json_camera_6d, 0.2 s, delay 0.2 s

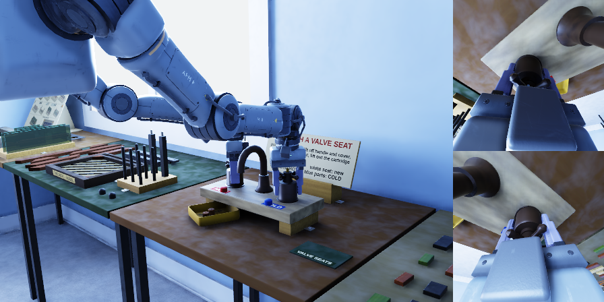R 175 111 1243, 4 97 23, 100 -4 -1, 54. L 27 82 1389, 4 97 22, -1 22 -97, 54. Base. Camera 496, -4 -97 -23
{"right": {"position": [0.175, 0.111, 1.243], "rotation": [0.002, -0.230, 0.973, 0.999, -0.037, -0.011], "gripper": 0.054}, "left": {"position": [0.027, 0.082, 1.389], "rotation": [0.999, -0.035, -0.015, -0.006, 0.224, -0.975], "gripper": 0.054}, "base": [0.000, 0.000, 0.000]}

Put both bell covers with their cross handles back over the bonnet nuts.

{"right": {"position": [0.175, 0.111, 1.243], "rotation": [0.005, -0.229, 0.973, 0.999, -0.036, -0.013], "gripper": 0.068}, "left": {"position": [0.027, 0.082, 1.389], "rotation": [0.999, -0.034, -0.015, -0.007, 0.223, -0.975], "gripper": 0.068}, "base": [0.000, 0.000, 0.000]}
